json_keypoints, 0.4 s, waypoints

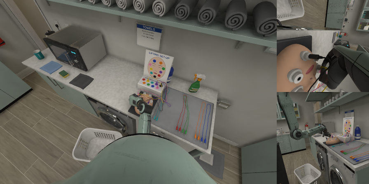R 651 71 103, 81 -21 -55, 15 98 -15, 0, tips 20 44 129, 25 67 132, 8 54 76, -13 52 68. Base. Camera 103 8 912, 60 7 -80, 11 -99 0
{"arm": {"points": [554.1, 96.1, 169.7, 649.3, 60.8, 104.9, 652.4, 80.3, 101.9], "thumb": [20.3, 44.1, 128.6], "index": [24.5, 67.5, 131.7], "middle": [8.2, 54.0, 75.9], "ring": [-13.5, 51.5, 67.5]}, "base": [0.0, 0.0, 0.000]}

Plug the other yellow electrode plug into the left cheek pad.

{"arm": {"points": [550.0, 94.5, 157.7, 644.3, 59.3, 91.7, 647.3, 78.8, 88.5], "thumb": [25.6, 68.1, 113.8], "index": [29.6, 43.4, 114.8], "middle": [8.2, 53.9, 75.9], "ring": [-13.5, 51.4, 67.5]}}
